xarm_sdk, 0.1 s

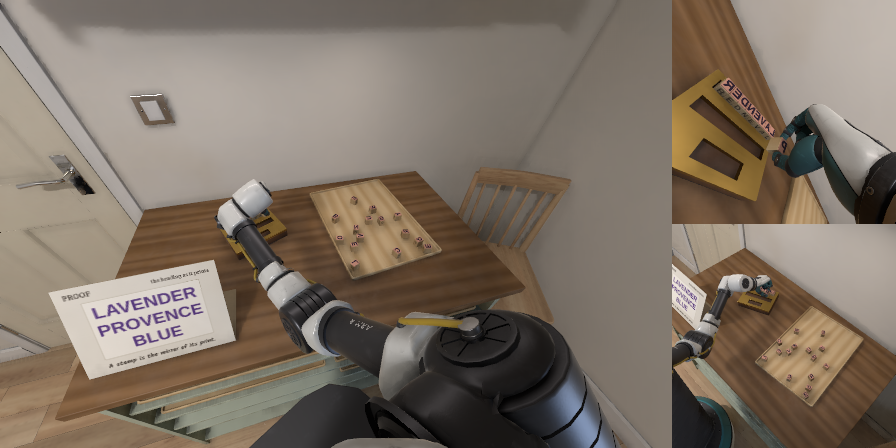R 688 -279 942, 17 -40 -90, 98 -1 19, 9, tips 16 30 124, 16 64 125, 7 45 63, -10 43 56, -22 42 51. Base. Head -40 42. Camera 70 -56 1470, 55 -47 -69, -64 -77 2
arm.set_servo_cartesian([688.2, -279.4, 941.9, 168.1, 23.2, 84.4])
arm.set_gripper_position(83)
arm.move_thumb(15.7, 30.2, 123.7)
arm.move_index(16.1, 63.8, 124.8)
arm.move_middle(6.6, 45.2, 62.8)
arm.move_ring(-9.6, 42.7, 55.9)
arm.move_little(-21.9, 41.6, 50.5)
base.move(0.0, 0.0, 0.0)
head.move(-40.0, 42.4)

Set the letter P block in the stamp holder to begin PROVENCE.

arm.set_servo_cartesian([688.4, -281.9, 936.9, 168.1, 23.3, 84.4])
arm.set_gripper_position(0)
arm.move_thumb(16.7, 44.1, 119.7)
arm.move_index(17.9, 49.7, 120.4)
arm.move_middle(6.6, 45.3, 62.9)
arm.move_ring(-9.7, 42.9, 55.9)
arm.move_little(-21.6, 41.6, 50.5)
head.move(-39.8, 42.3)
